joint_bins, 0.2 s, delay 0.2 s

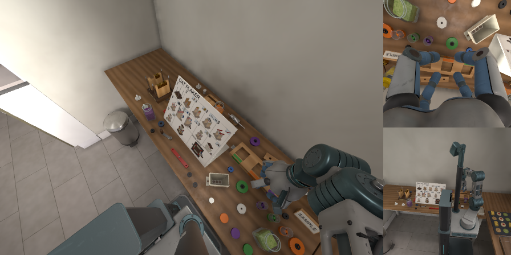R joints -64 -48 6 108 -1 66 -33, 5 462 229, -1 -1 -100, -83 56 0, 49, tips 0 -34 157, 34 0 157, 0 34 157, -34 0 157. Torso joints 585. Base. Head 141 60. Camera -112 205 761, -39 31 -87, 63 78 0

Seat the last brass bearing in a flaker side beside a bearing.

137 141 142 114 130 127 120 77 128 128 128 128 128 128 128 128 128 128 128 128 128 128 128 128 128 128
